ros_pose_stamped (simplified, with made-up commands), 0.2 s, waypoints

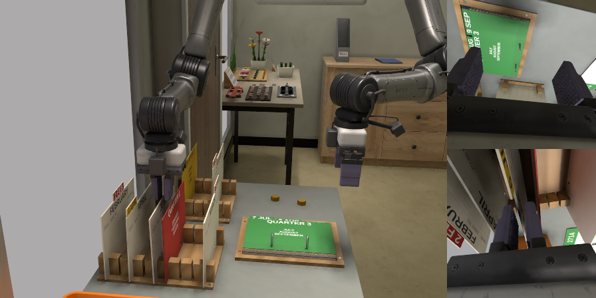R 516 -323 169, -1 0 -100, 3 100 0, 14. L 471 69 216, 0 0 -100, 100 -3 0, 94. Camera 1449 -102 593, -94 -9 -32, -10 100 0
right_pose: {position: {x: 0.5159, y: -0.3233, z: 0.1695}, orientation: {x: -0.014, y: -1.000, z: 0.000, w: 0.003}}
right_gripper: {position: 0.0136}
left_pose: {position: {x: 0.4713, y: 0.0691, z: 0.2160}, orientation: {x: -0.716, y: -0.698, z: 0.002, w: 0.001}}
left_gripper: {position: 0.0940}

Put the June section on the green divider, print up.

right_pose: {position: {x: 0.5166, y: -0.3236, z: 0.1449}, orientation: {x: -0.015, y: -1.000, z: 0.000, w: 0.000}}
left_pose: {position: {x: 0.4717, y: 0.0687, z: 0.2162}, orientation: {x: -0.716, y: -0.698, z: 0.002, w: 0.001}}
